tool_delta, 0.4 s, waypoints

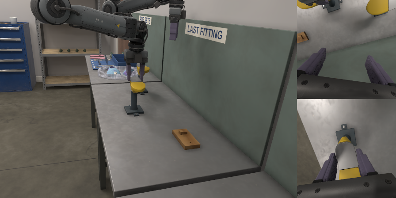R -47 286 1007, -1 100 4, 96 0 27, 47. L 121 110 1101, 0 100 0, 17 0 98, 94. Base. Camera 1243, 2 36 93, 100 -5 0

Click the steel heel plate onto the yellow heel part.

R501500510500500500490 L500500500 B500500500
